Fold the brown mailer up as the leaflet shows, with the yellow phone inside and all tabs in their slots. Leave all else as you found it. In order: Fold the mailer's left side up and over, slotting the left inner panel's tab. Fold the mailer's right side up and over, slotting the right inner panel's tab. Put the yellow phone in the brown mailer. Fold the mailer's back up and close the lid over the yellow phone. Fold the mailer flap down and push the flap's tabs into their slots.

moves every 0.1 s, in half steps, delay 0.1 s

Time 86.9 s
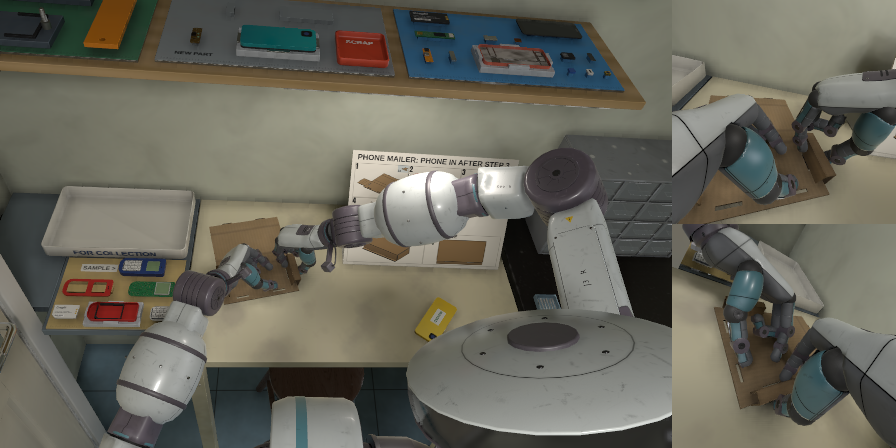C549 R504774446495600503412494546010t519536653i524578654m509556579e618653407 L492775439569570519528499404020t521470653i522414655m509446593e431762295

Rt508524493i502483494
hold
R497504501501502503500t504512497i501491497
R501500498505502510500t501500500i501500500e572574502
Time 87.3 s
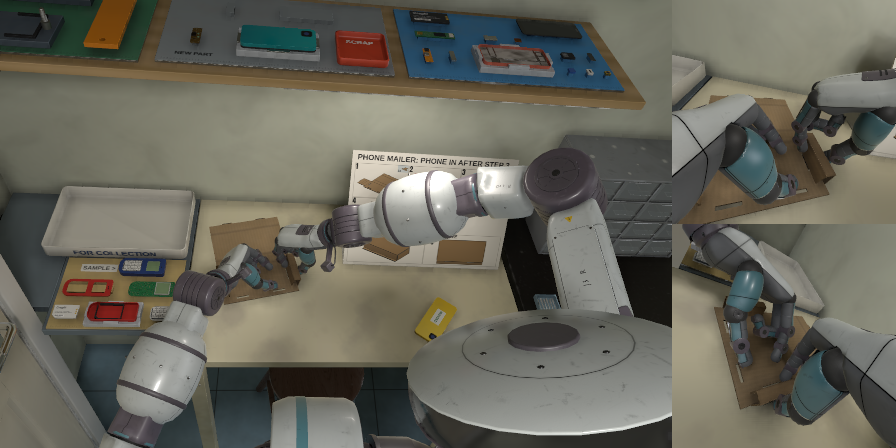C549 R504774446495600503412495546010t519536653i524578654m509556579e617653407 L492775439569570519528499404020t521470653i522414655m509446593e431762295

R505496498509502521500t500499500i500501500
R511492500513502527500i500502500
R510486497516502530500 L504518500
R506486496515500532500t501500500 L503520499t496505501
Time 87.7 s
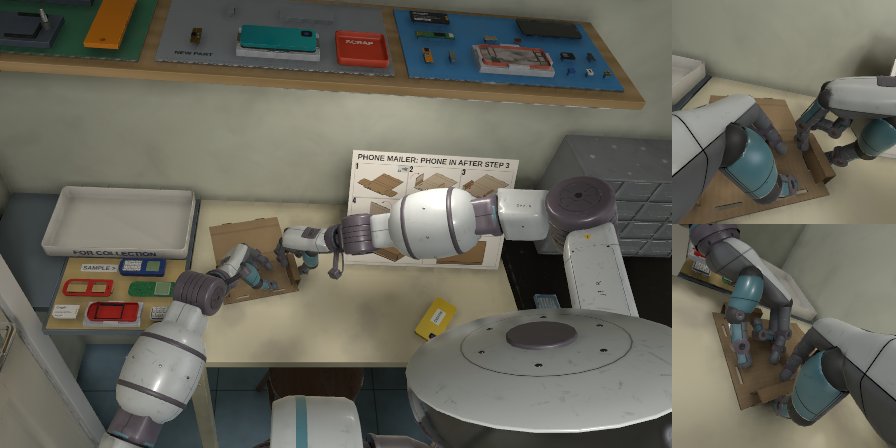C549 R505773446483598509413481546013t518534653i524579654m509556579e635672406 L492775439569570519528498404020t521471653i522414655m509446593e431762295

R504488495515500532500t501496500i499503500 L503522499
R502492494517500534500t503493500i499507501m500499505 L504524500t495505501
R502496494514500529500t505494500i499507501m500498509e554628444 L504526500
R500502496509500516500t506496500i499505501m500498509
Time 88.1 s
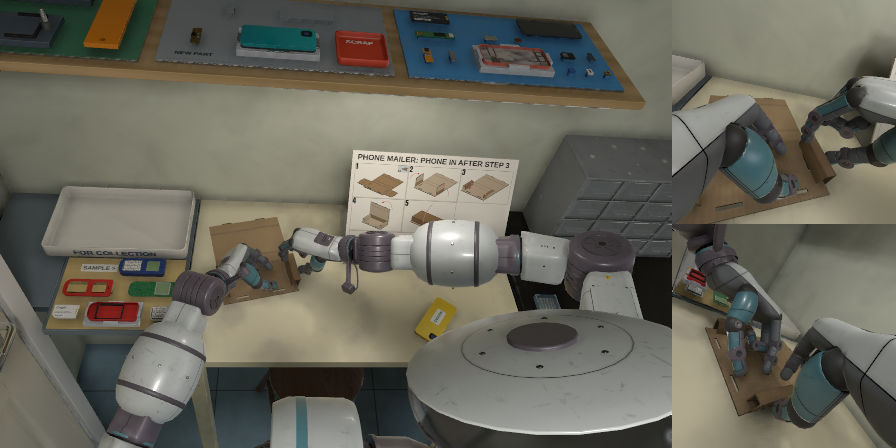C549 R505769445463591520420458543020t517529653i523583654m509555580e653699398 L492775439569570519527499404020t522470653i523414655m509446593e431762295

R494500500m499500507e505528487
R489504500501500503500t503501500m499501505e497512497 L506526500
Rt504502500i500501500m500500503e496508499 L508526501i498498500
R494504500t504504500m500501502
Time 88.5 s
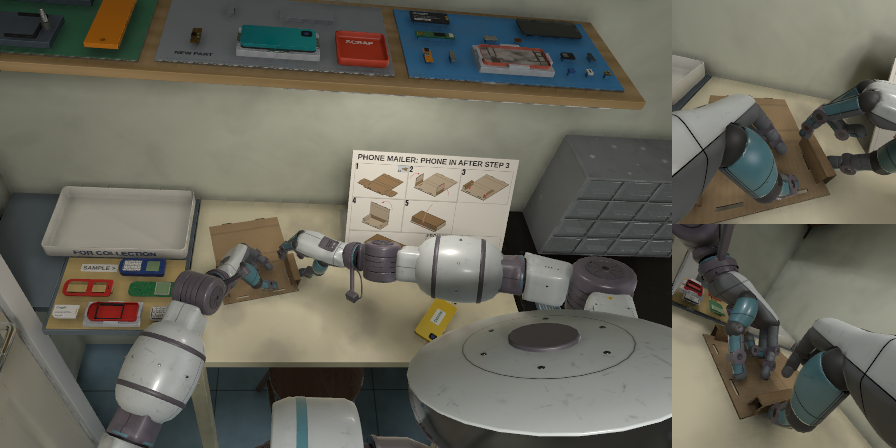C549 R505769445456587524423450541028t520523653i522588655m508554591e656708394 L492775439569570518527498404020t522471654i523414655m509446593e431762295

Rt505505500 Lt494504500
R494504500t505506500
Rt505507500
Rt505507500
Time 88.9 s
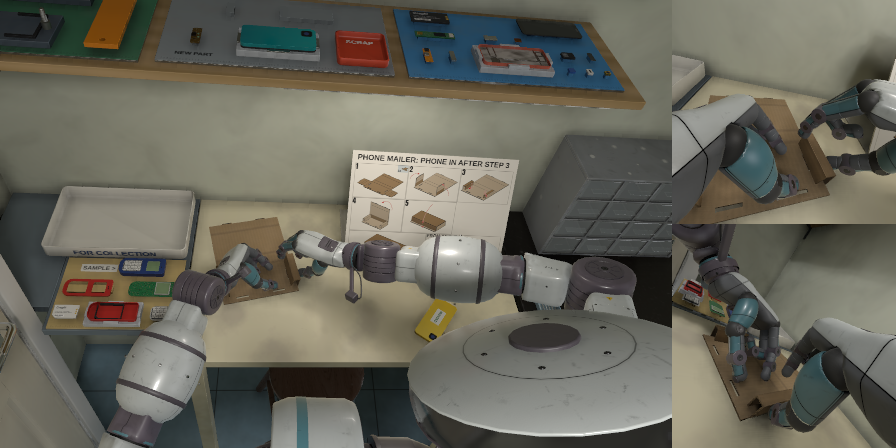C549 R505769445456587524423450540028t520523653i522589655m508555592e655708394 L492775439569570519527498404020t522471654i522414654m509446593e431762295

Rt505508500
R492504499 Lt494503500i498497501
R488504498t505508499
R486504499t506509499 Lt493503500
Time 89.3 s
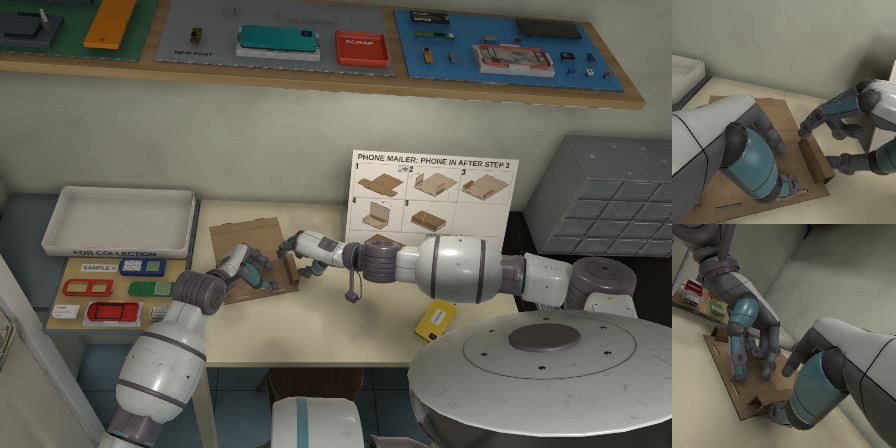C549 R504769444456587524423450541027t520525654i522589655m508555592e655708394 L492775439569570519528499404020t522471653i522415655m509446593e431762295

Rt506509499
Rt506509499 Lt493502500
Rt506510499 Li498496500
hold
R496504500t506511499 L508524501
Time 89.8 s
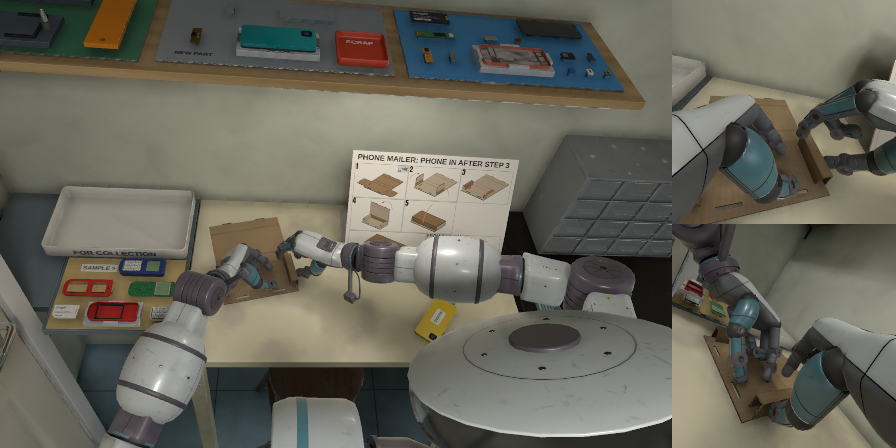C549 R504769444457587524423451540026t521525653i522589655m508555592e655708394 L492775439569570519528499404020t522471653i522414655m509446593e431762295

R503502503500502504500 L508522501
R507494505 L508512501
R507478505499500502500 L506494500
R500460504497500497500 L504472501
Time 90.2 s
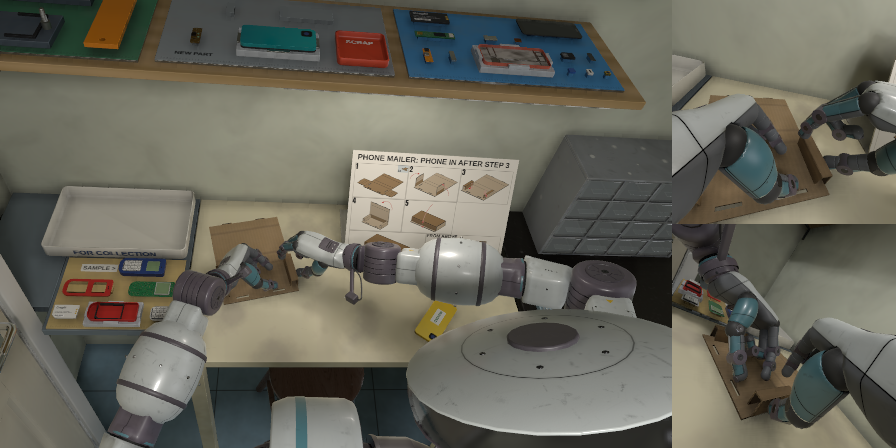C549 R505769445456586524424450541022t523529653i522589655m508555592e657709393 L492775439569570519528498404020t521470653i522413655m509446593e431762295

R497454503494500489500t501503499 L498452499i500501500
R497462501492500486500t497495500e480398535 L494452498t503499500i500502500
R497478501t496492501e486434520 L494474498t505498500i500503500
Rt496493501e495478507 Lt505498500
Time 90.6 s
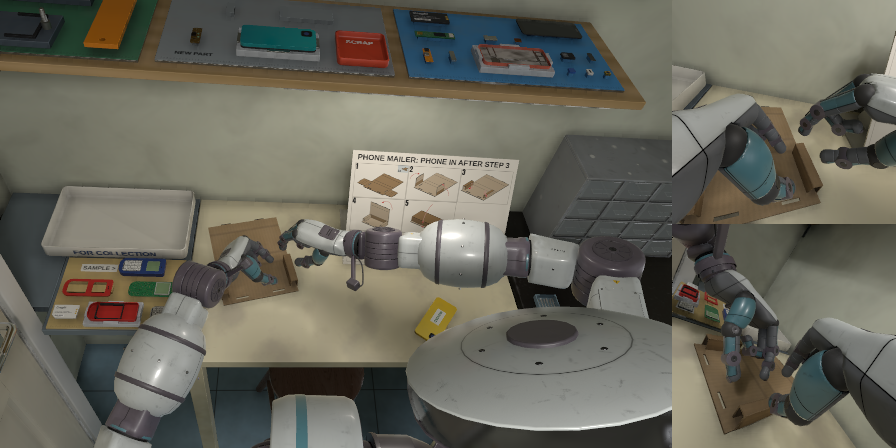C549 R505760445460589522421455542017t525534652i522589655m508555592e655694398 L492767439568571519528498404023t516473653i522412655m509446593e429760297

hold
hold
hold
hold
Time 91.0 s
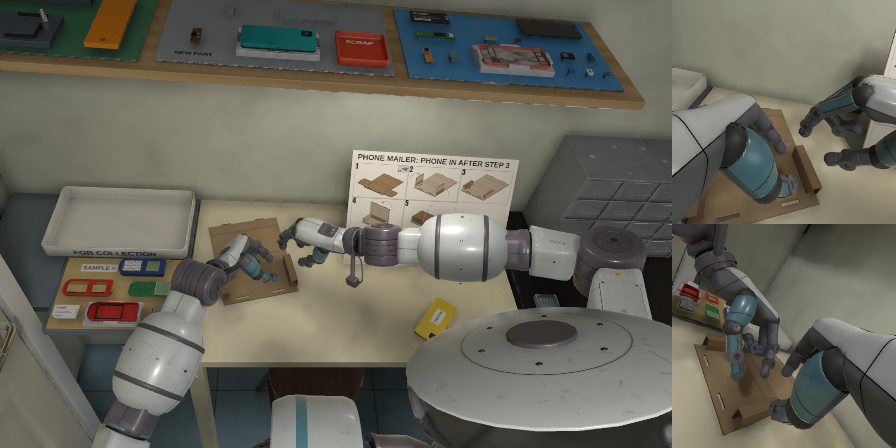C549 R505760445461590521421456543024t522528653i522589655m508555592e654691399 L492766439568571518528498404021t521471653i522414655m509446593e429760297

R501500498 L499502497
L499502497
hold
hold
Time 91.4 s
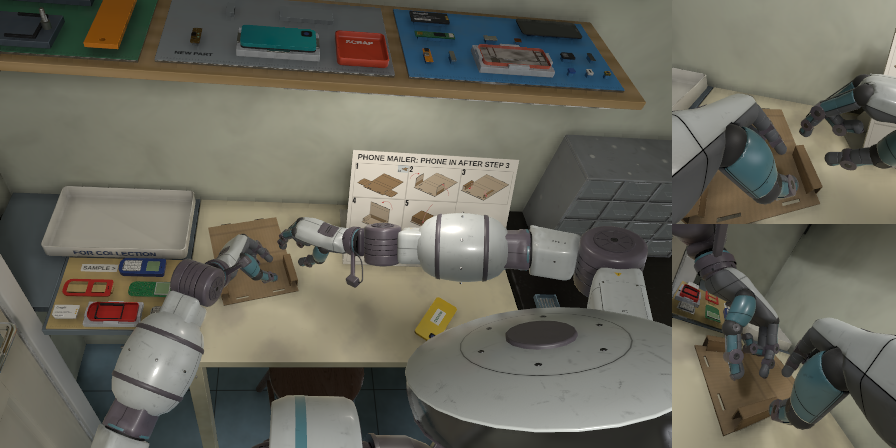C549 R505759445461590521421456542024t522528653i522589655m508555592e654691399 L492766438568571518528498404021t521471653i522414655m509446593e429760297

hold
Rt500496501i500505501m500500504
Rt499485502i501515502m499505525
Rt500472501i503530501m498531551
R501500498t500468499i504529499m496559553
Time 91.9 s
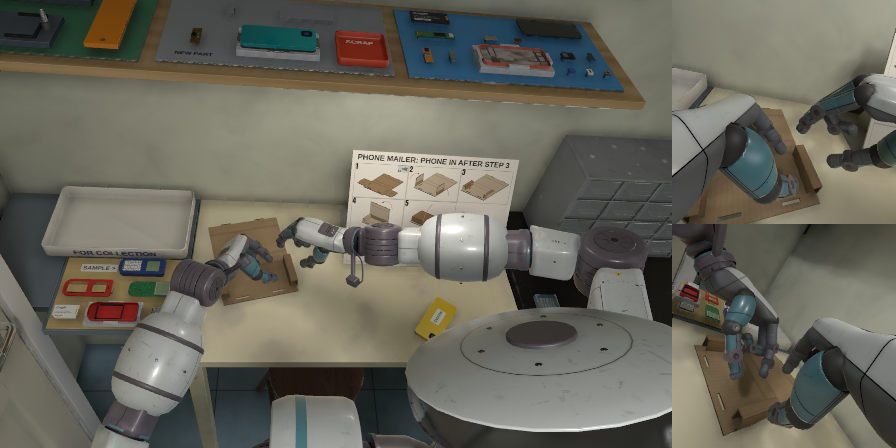C549 R505759445461590521421456542040t521518655i523600657m508556611e654691399 L492766438568571518528498404021t521471653i522414655m509446593e428760297

Rt501474496i506523496m499567532
Rm500539509
R500502500m501520500
hold
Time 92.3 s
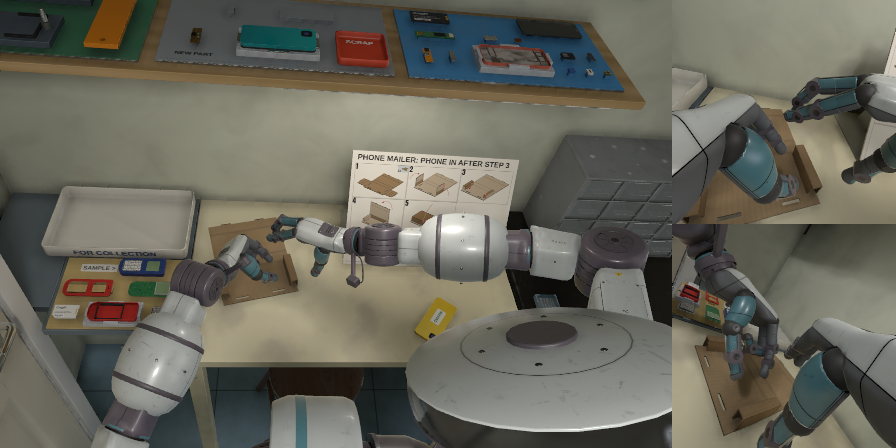C549 R505759445461590521421456542116t522488652i529624655m506624655e655691399 L492766438568571518528498404021t521471653i522414655m509446593e429760297

Rt500499500
hold
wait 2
R526492493498502495500t500509502i501501500m500497500 L496490499t501497500i501504500
R551482484495502492500t500512502i501498500m500494500 L491480496t501494500i501506500
